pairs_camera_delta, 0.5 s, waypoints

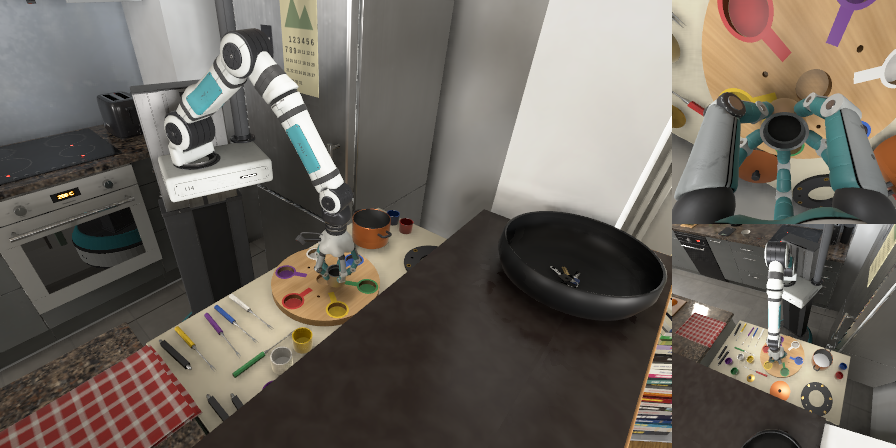R 0 140 1080, 0 83 55, 79 -34 51, 51, tips 0 -33 145, 32 -11 145, 19 28 145, -20 27 145, -31 -10 145. Base. Camera 809, 0 -83 -55

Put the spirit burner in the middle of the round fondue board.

position x=-34 y=-4 z=+52 rotation rx=+0.0 ry=-2.3 rz=-1.2 grip=-15 thumb thumb_x=+0 thumb_y=+22 thumb_z=-11 index index_x=-30 index_y=+10 index_z=-17 middle middle_x=-18 middle_y=-26 middle_z=-16 ring ring_x=+19 ring_y=-26 ring_z=-17 little little_x=+29 little_y=+9 little_z=-15
